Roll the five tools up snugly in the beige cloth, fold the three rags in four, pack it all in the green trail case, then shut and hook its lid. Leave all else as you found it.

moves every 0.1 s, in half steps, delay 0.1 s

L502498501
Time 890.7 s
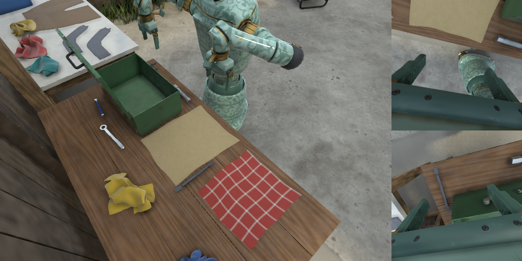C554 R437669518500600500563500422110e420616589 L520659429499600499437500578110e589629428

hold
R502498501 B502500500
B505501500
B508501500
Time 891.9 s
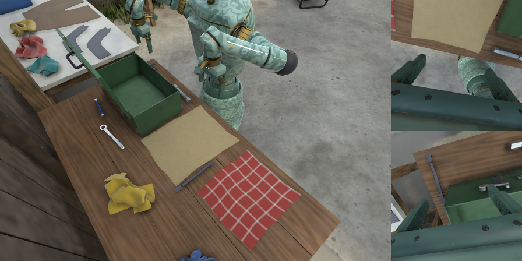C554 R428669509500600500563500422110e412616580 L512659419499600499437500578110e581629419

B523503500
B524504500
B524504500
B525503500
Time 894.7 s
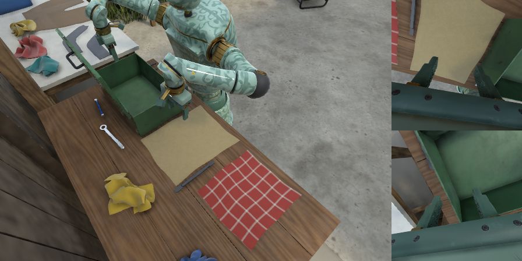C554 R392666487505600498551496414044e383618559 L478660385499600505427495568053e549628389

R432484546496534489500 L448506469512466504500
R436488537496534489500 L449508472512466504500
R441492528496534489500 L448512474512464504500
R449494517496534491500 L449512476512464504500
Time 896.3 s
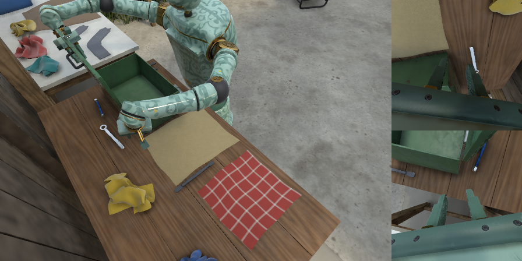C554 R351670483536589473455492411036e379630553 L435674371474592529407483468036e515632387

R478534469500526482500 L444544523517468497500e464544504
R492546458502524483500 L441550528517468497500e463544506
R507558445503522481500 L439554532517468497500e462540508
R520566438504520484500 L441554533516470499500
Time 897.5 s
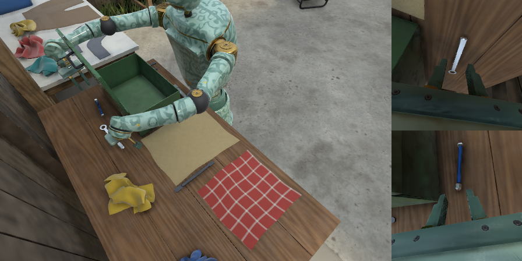C554 R353695461549579463430511430036e381648529 L411696383463585537429500429036e499649390

hold
hold
R501496503
hold
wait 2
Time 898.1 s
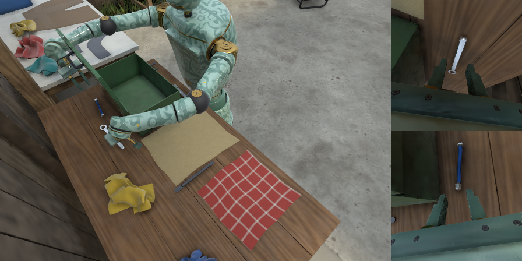C554 R353694461549579463430511430036e381648529 L411696383463585537429500429036e499649390

R508510493 L496510504
R515522488 L488522510
R522534482 L483532516
R526540480 L479538519
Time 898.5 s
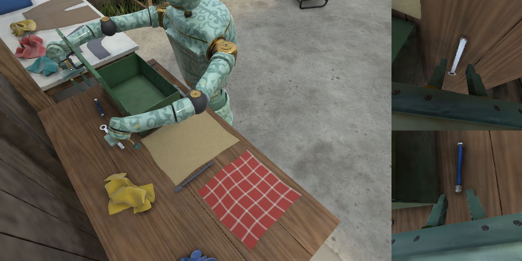C554 R355698459549579463430511430036e381649529 L409699384463585537429500429036e497650391

R529542479 L478542522502498501500
R527540478499500502500 L478540520
R521534481 L483532516
R515524488 L490520511
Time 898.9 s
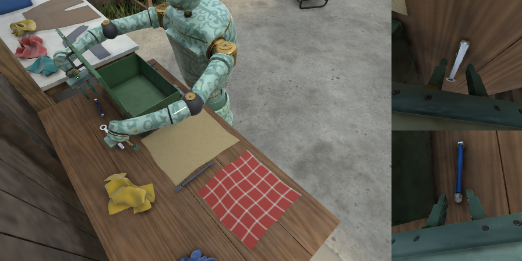C554 R361707454548580463430510430036e381654530 L404708388462585538430500429036e493655393

L495510506
L499502502
hold
R502500501
hold
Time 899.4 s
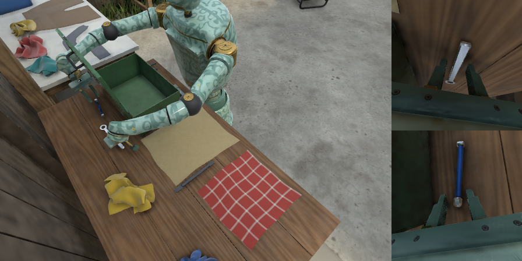C554 R362709453548580463430510430036e381656529 L403710389462585538430500429036e492657394

hold
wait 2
L502496501
hold
hold
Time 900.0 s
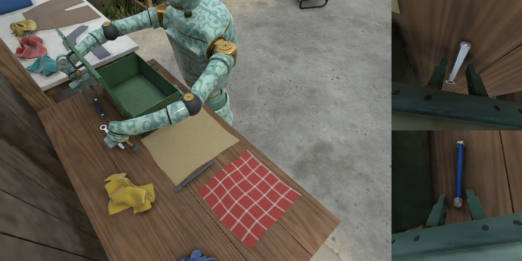C554 R362709453548580463430510430036e381656529 L403710389462585538430500429036e492657394

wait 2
L499500502
L498502504
L498504504
L498506504
L498506504
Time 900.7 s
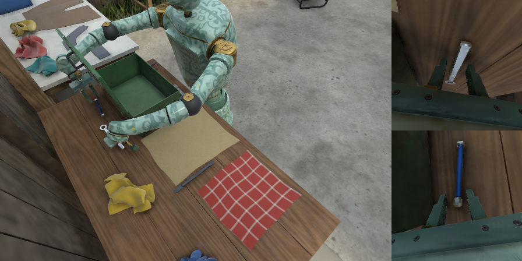C554 R362709453548580463430510430036e381656529 L403710389462585538430500429036e492657394

L498506504
L498504504498502499500
L498504504
L498504504
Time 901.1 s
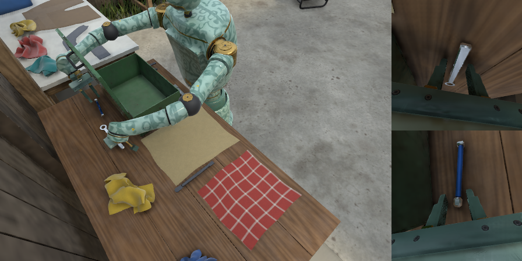C554 R362709453548580463430510430036e381656529 L402712390462585538429500429036e491658395

L498506504
L499506502
L502498501
hold
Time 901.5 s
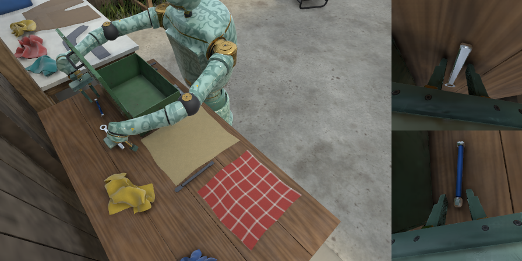C554 R362709453548580463430510430036e381656529 L402712390462585537429500429036e490658395

hold
hold
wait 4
R503500499
R503504499 L500500500
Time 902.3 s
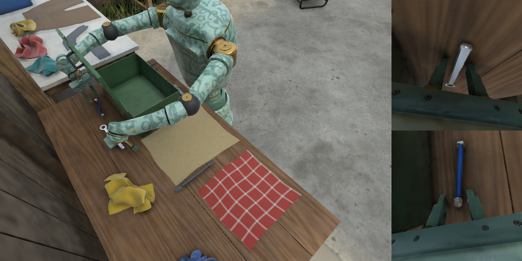C554 R362709453548580463430510430036e381656529 L402712390463585537429500429036e490658395

R505504498
R505504498
R504504497
R504506497
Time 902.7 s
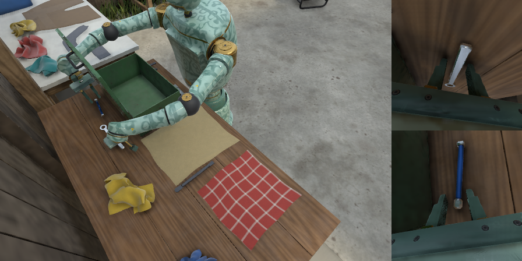C554 R363710452548580463430510430036e381656529 L402712390463585537429500429036e490658395

R505506498
R504504500
R503504499
R504504497
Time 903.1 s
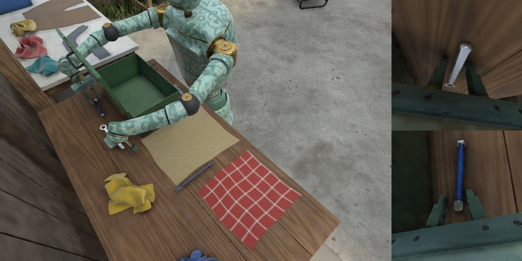C554 R364712452548580463430510430036e381657529 L402712390463585537429500429036e490658395

R504504497
R503504499
R503504499
hold
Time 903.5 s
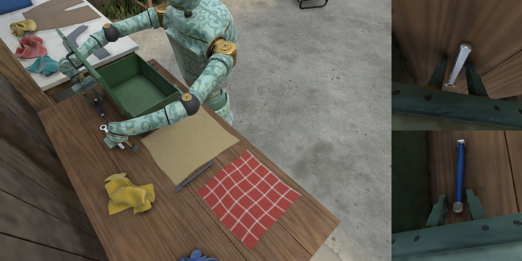C554 R364713451548580463430510430036e382658529 L402712390463585537429500429036e490658395

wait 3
R502500501
hold
R500502500
R500504500
hold
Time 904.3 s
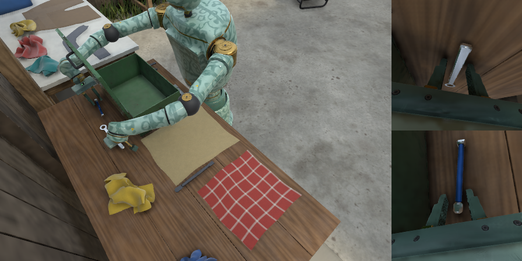C554 R364713451548579463430510430036e382658529 L402712390463585537429500429036e490658395

R500500500
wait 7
L500502500
hold
L500504500
L500506500
L500500500
hold
hold
hold
hold
hold
R500500500500500500464 L500500500500500500464
L502498501
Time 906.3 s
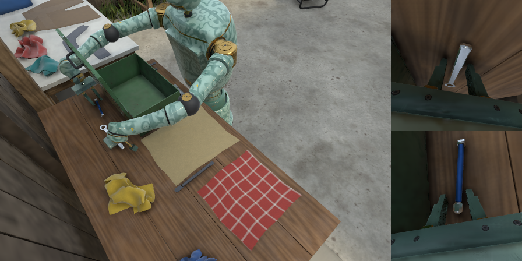C554 R364713451548579463430510430036e382658529 L402712390463585537429500429036e490658395

hold
R502498501
hold
hold
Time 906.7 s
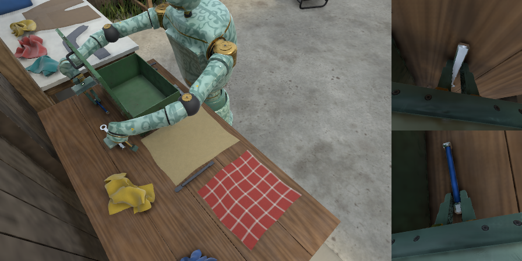C554 R364713451548580463430510430015e382658528 L402712390463585537429500429015e490658395

hold
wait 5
R496490503 L503490499
R492482507 L505482494
R488474510 L507472490
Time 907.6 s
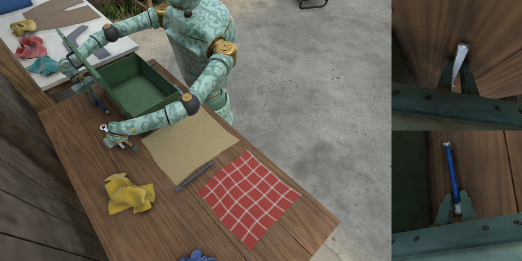C554 R364712451548579463430510430015e382658529 L402712390463585537429500429015e490658395

R487470512 L508468488
R485468512 L508466488
R485468512 L508468488
R488474510 L506474492
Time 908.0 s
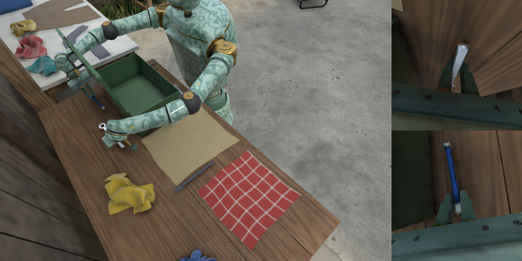C554 R360706454548579463430510430015e381655529 L404705387463585537429500429015e491655394

R495482506 L505480494
R496490503 L504488497
R499496502
hold
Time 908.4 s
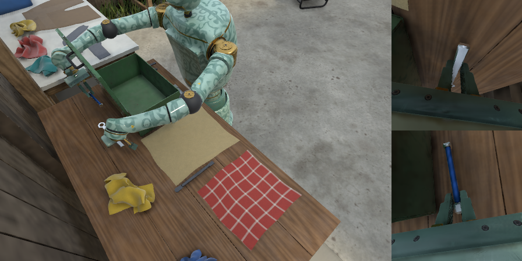C554 R359703455548580463430510430015e381653529 L404702386463585537429500429015e492653394

hold
hold
R485492521499504502500 L519486480
R466484545499510502500 L537474458
R451472565496516503500 L553462439
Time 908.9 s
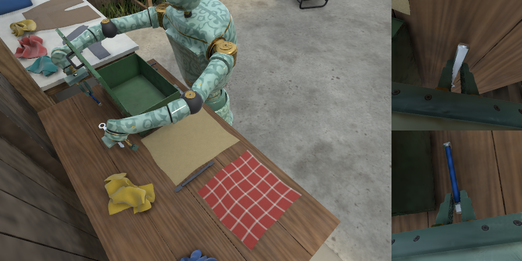C554 R356703458547580462428509431015e381652530 L407701383463585537429500429015e493653393

R446468576496518503500 L561460432
R447464578496518503500 L565460430
R452458572496518503500 L564464431e515498492
R459456567497518505500 L562470435e506502496
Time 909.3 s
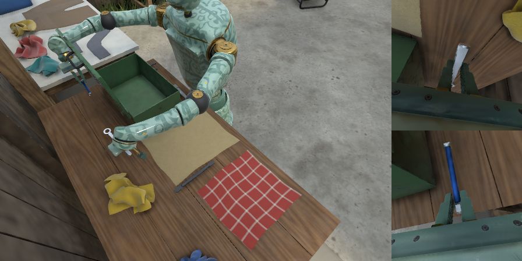C554 R345696473539580454419506441015e377649546 L419693368463585537429500429015e499650390

R467454564498514504500 L560478439e500498500
R484448568498506504500 L566482446502500501500e506498496
R498442575500500504500 L574486455502502501500
R515436581 L593488467500504500500
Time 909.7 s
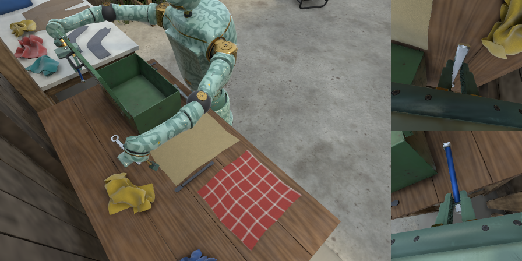C554 R339686487533580450415502448015e377645560 L433689355462585538429500430015e500650389

R530434582501496503500 L607488480500504500500
R543438571503494504500 L613490499502504501500
R553444558504494504500 L610492518502506501500
R570452544505492503500 L595496535
